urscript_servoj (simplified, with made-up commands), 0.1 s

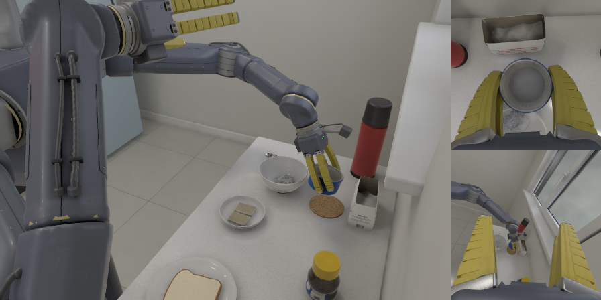R joints 78 43 -28 140 -130 78 -3, 457 -84 560, 57 81 -11, 77 -49 40, 110. L joints 81 30 -88 87 -134 73 25, 749 106 95, 42 -22 -88, -30 -95 9, 83. Camera 570 -668 687, -12 83 -54, 99 13 -2
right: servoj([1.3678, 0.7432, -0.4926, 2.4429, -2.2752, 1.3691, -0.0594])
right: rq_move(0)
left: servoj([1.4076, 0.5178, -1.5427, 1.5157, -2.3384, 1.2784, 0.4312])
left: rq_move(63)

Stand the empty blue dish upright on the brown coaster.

left: servoj([1.3549, 0.5167, -1.5570, 1.5445, -2.5038, 1.1841, 0.5136])
left: rq_move(85)
